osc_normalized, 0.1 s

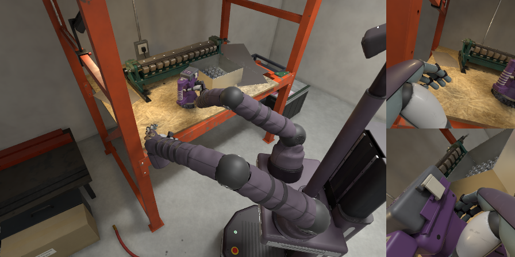R 639 -632 140, 91 -33 -23, -36 -93 -6, 83, tips 10 -9 141, 20 88 141, 4 92 141, -12 95 136, -28 90 121. L 668 -163 151, -23 -80 -55, -91 38 -18, 114, tips 15 24 137, 21 -110 140, 4 -109 140, -13 -110 136, -28 -111 118. Camera 392 591 922, 13 -72 -68, -99 -17 -1

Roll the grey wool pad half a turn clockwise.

[0.000, 0.000, 0.000, 0.000, 0.000, 0.000, -0.20, 0.000, 0.000, 0.000, 0.000, 0.000, 0.000, 0.000, 0.000, 0.000, 0.000, 0.000, 0.000, 0.000, 0.000, 0.000, 0.002, -0.003, 0.000, 0.000, 0.000, 0.000, -1.00, 0.000, 0.000, 0.000, 0.000, 0.000, 0.000, 0.000, 0.000, 0.000, 0.000, 0.000, 0.000, 0.000, 0.000, 0.000]
